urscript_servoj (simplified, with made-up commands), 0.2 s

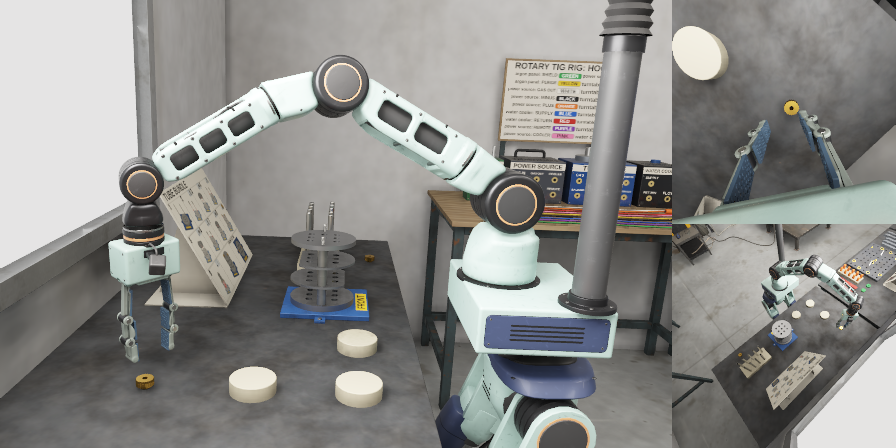R joints -4 54 14 68 -16 60 -115, 640 122 925, 0 -5 -100, 69 73 -3, 52. Torso joints 398. Base. Camera 326 1034 1360, 1 -97 -23, -100 -2 4
servoj([-0.0782, 0.9446, 0.2511, 1.1954, -0.2869, 1.0442, -2.0085])
rq_move(159)
set_torso([0.398])
set_base([0.000, 0.000, 0.0000])

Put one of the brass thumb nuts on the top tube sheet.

servoj([-0.0625, 0.9632, 0.2656, 1.1839, -0.2612, 1.0266, -2.0050])
set_base([0.000, 0.000, 0.0001])
